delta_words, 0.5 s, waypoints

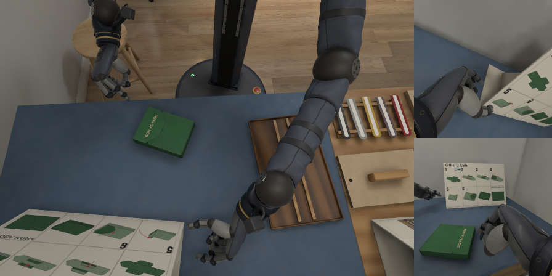R -215 594 352, 43 74 -51, -51 -27 -82, 0, tips 21 44 80, 18 48 125, 6 44 74, -10 40 66, -22 38 59. L -16 610 -15, -90 44 -2, -25 -47 85, 38, tips 14 -10 124, 15 -83 125, 6 -43 74, -10 -40 66, -21 -39 60. Base. Camera 1501, 1 93 36, 100 -1 0

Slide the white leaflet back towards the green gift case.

R right 0t500500500i500500500m500500501r500500500l500500500 L left 24 down 2 near 1 tipaway 0 close 8t501495500i500505500m500500500r500500499l500500500 B500500500
